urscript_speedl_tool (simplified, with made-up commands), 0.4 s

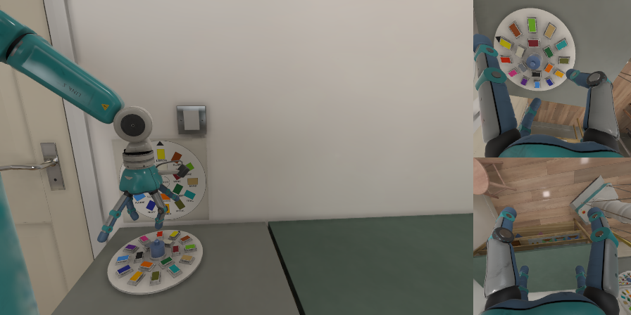R 513 -4 -247, 0 100 0, -66 0 75, 126, tips 0 -73 123, 72 0 123, 0 72 123, -72 0 123. L -202 258 437, 0 100 0, 88 0 -47, 60, tips 0 37 123, 96 0 109, 0 -36 123, -96 0 108. Base. Head 49 15. Camera 400, 0 25 97, 100 0 0

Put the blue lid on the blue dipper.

halt
